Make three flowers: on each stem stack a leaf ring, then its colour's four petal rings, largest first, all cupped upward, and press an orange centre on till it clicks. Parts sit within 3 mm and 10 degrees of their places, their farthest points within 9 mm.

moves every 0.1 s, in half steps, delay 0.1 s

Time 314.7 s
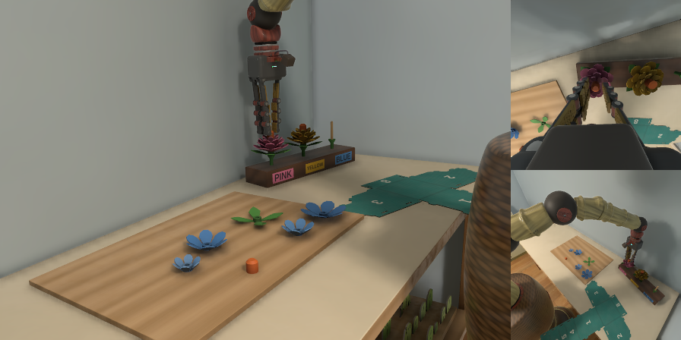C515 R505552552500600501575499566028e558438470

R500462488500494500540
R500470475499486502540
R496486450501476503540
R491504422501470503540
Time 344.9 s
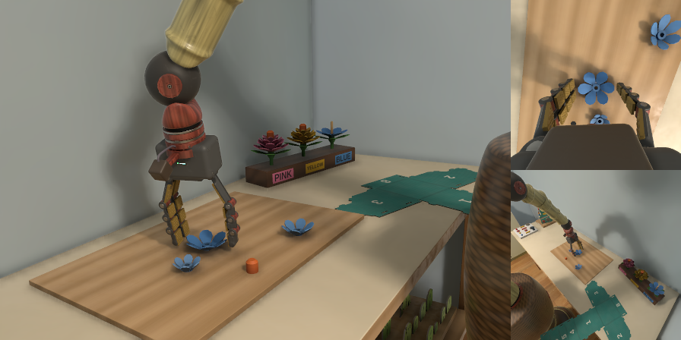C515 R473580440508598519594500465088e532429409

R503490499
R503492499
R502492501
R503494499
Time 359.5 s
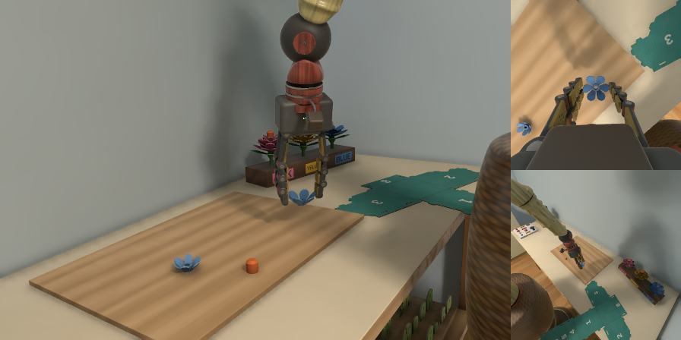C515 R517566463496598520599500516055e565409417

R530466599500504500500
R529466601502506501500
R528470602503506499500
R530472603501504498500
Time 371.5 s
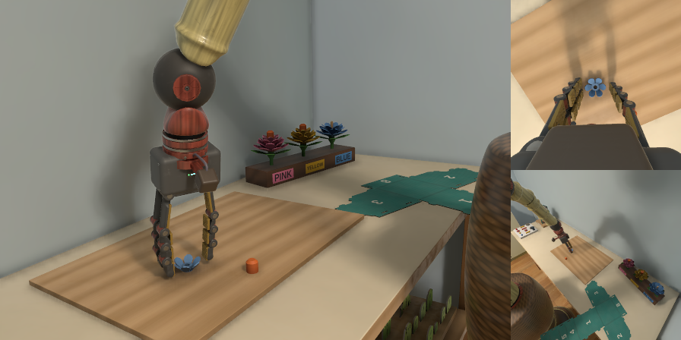C515 R468579421490598518586500551058e535425399

hold
hold
hold
hold
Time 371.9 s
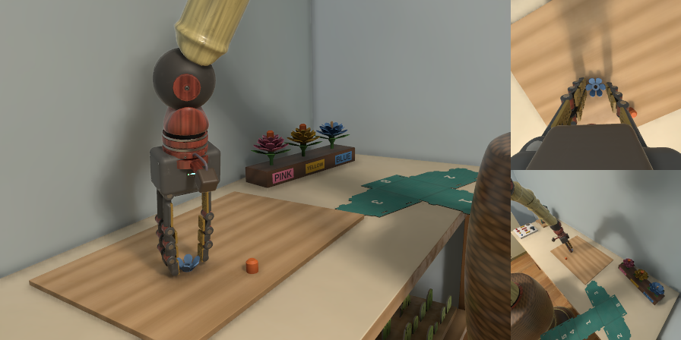C515 R468578421490598518586500551040e535424399

hold
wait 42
R503494499
R503490499
R502480501
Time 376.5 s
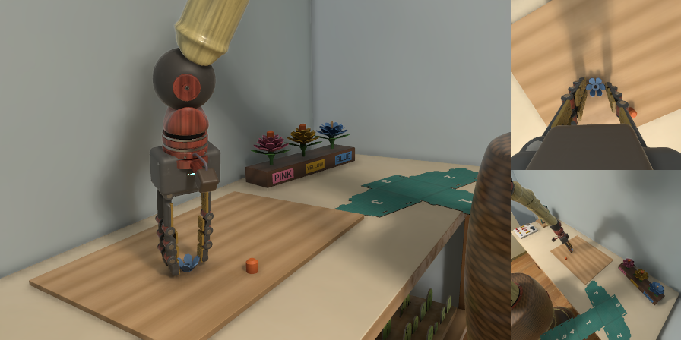C515 R468578421490598518586500551041e535424399

R504470502
R507460508
R513456518
R523456545
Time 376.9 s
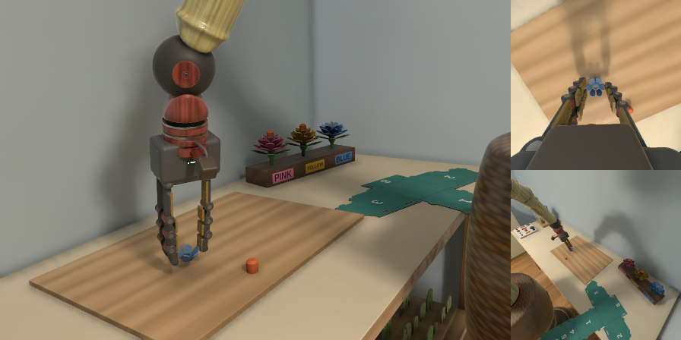C515 R468573421490598518586500551041e538421399

R537458570
R545460589500502500500
R548460595
R550462596500502500500
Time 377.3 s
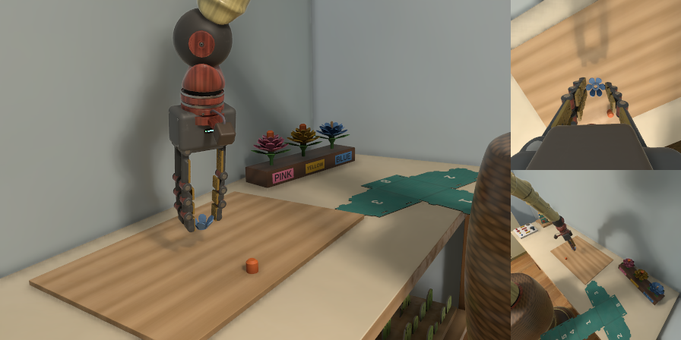C515 R475565435489598518586500550041e545414405

R549464598
R551470599
R550470600
R551470599501502498500
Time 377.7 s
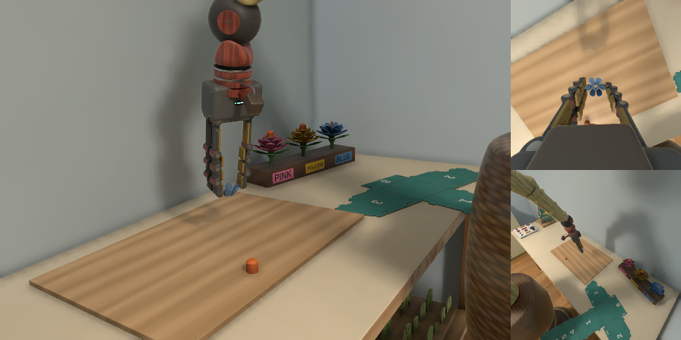C515 R485558456489598517587501550041e553409415

R551472599
R550472600
R552474601503502499500
R552474600
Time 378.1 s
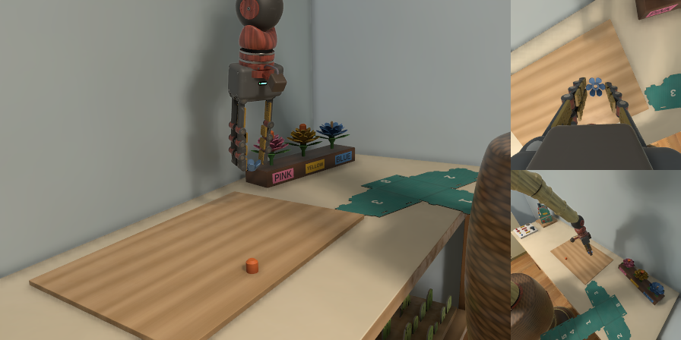C515 R496552478490598517587500549041e560406424

R552476600500502500500
R550478600
R549478602
R552480601503502499500
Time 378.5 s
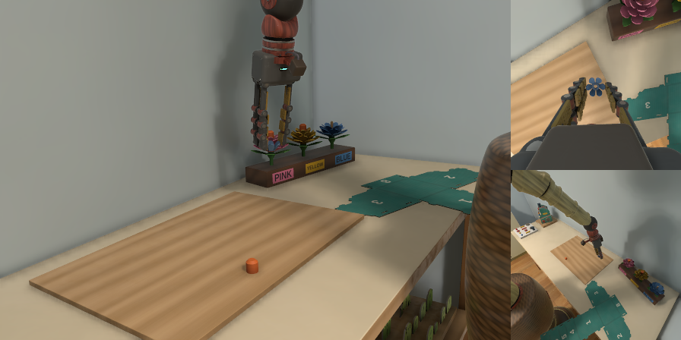C515 R506548500490598517588501548041e566406433

R552480601
R552482600
R552484601
R550484600502502501500
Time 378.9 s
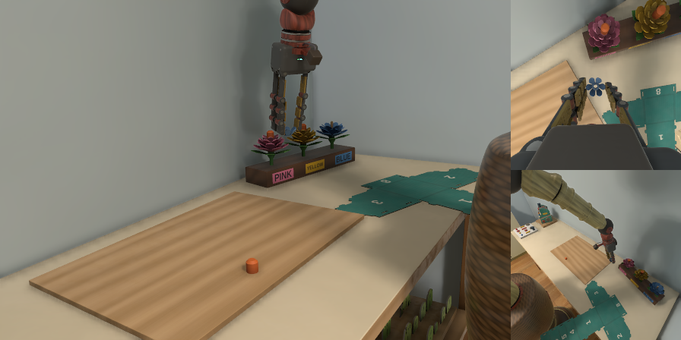C515 R517544522490598518588500548041e571409443

R550486600
R550486600503502499500
R552490600
R551492599501502498500
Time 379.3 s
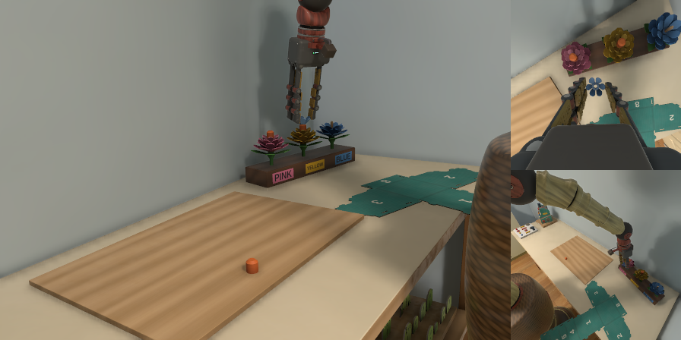C515 R528542544490598518588501547041e575414455

R550494600
R550496600502502501500
R551498599
R550502596
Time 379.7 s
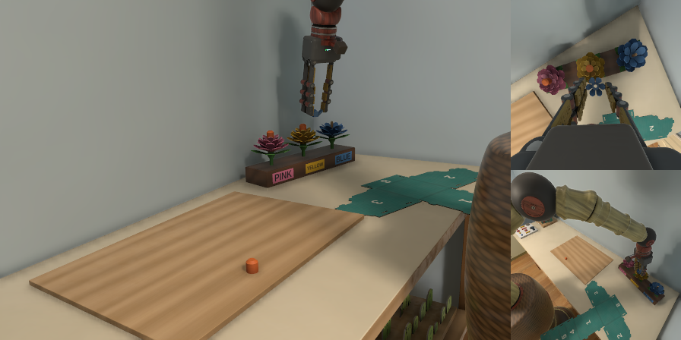C515 R539541567490598517589501546041e579423468

R546504591503502499500
R539506579
R532506563
R521504541
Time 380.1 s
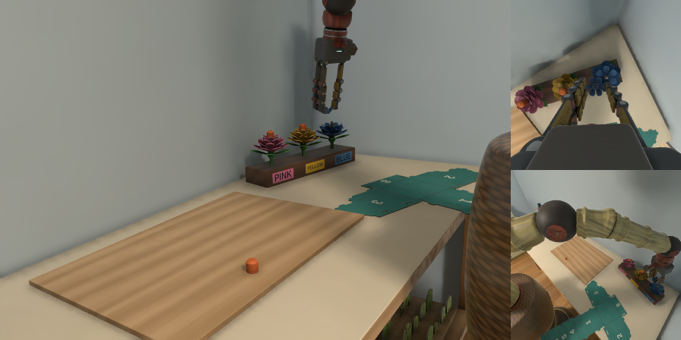C515 R549543587491598517589501545041e583437480

R514502524
R507498508503502499500
hold
hold
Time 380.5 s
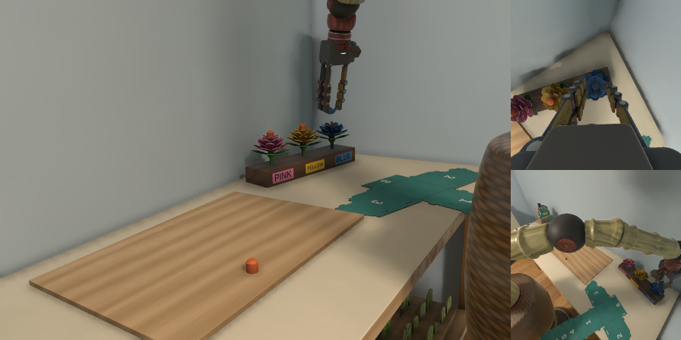C515 R552545594491598518590500544041e585443484

R499496497
R499498497
R503502490501500498500
R507504483502500496500
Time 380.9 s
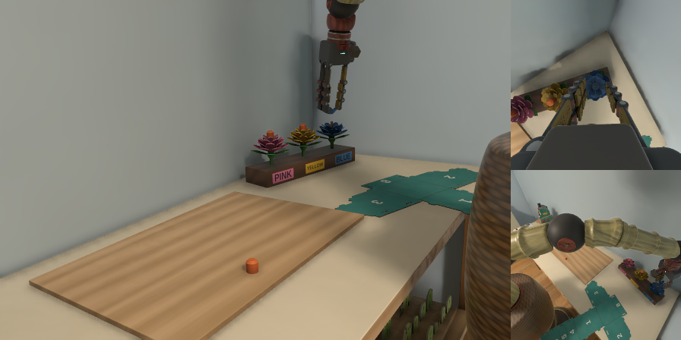C515 R552545594491598519590500544041e585443484

R506506481
R504508484502500496500
R502510492
R501508498
